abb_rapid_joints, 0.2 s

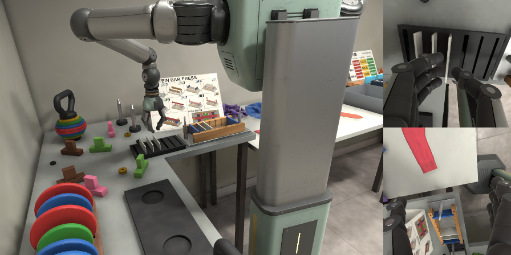R joints 126 55 -130 121 -71 12 -31, 453 -303 263, 1 0 -100, -100 -2 -1, 126, tips 0 -75 145, 23 74 147, 0 74 147, -23 74 147. L joints 97 60 -124 116 -66 -10 -117, 418 339 108, -1 4 -100, 17 -98 -4, 12, tips 0 16 145, 23 -14 147, 0 -14 147, -23 -14 147. Torso joints 906. Base. Camera -644 432 548, 89 -22 -39, -26 -96 -4
T_ROB_R: MoveAbsJ [125.8,54.8,-130.3,120.6,-71.1,11.6,-30.5], vmax, fine, tool0;
T_ROB_R: g_MoveTo 126.1;
T_ROB_R: Set_thumb [0.0,-75.3,145.1];
T_ROB_R: Set_index [23.0,73.7,146.7];
T_ROB_R: Set_middle [0.0,73.7,146.7];
T_ROB_R: Set_ring [-23.0,73.7,146.7];
T_ROB_L: MoveAbsJ [97.0,60.2,-123.6,115.8,-65.8,-9.5,-117.4], vmax, fine, tool0;
T_ROB_L: g_MoveTo 12.3;
T_ROB_L: Set_thumb [0.0,15.8,145.1];
T_ROB_L: Set_index [23.0,-14.4,146.9];
T_ROB_L: Set_middle [0.0,-14.2,146.8];
T_ROB_L: Set_ring [-23.0,-14.4,146.8];
Set_torso [906.0];
Set_base [0.0,0.0,0.0];

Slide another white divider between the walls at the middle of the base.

T_ROB_R: Set_index [23.0,73.6,146.8];
T_ROB_R: Set_middle [0.0,73.6,146.8];
T_ROB_R: Set_ring [-23.0,73.6,146.8];
T_ROB_L: MoveAbsJ [95.1,60.2,-122.8,115.1,-65.3,-10.6,-118.0], vmax, fine, tool0;
T_ROB_L: g_MoveTo 12.2;
T_ROB_L: Set_thumb [0.0,15.3,145.1];
T_ROB_L: Set_index [23.0,-14.0,146.8];
T_ROB_L: Set_middle [0.0,-14.3,146.8];
T_ROB_L: Set_ring [-23.0,-14.0,147.1];
Set_base [-0.1,0.1,0.0];
